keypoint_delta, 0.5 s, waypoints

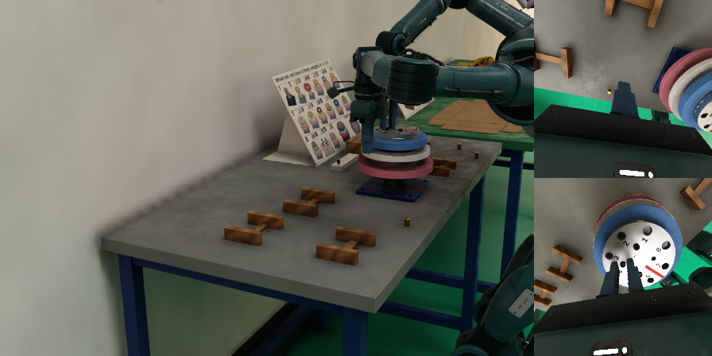R 305 435 1747, -1 100 0, 95 1 31, 15. L 228 448 1570, 0 100 -1, 48 1 88, 0. Base. Camera 620, -1 31 95, 100 3 0

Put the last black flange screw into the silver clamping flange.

R498490504497501498505501502 L500500500502500504498500496 B500500500
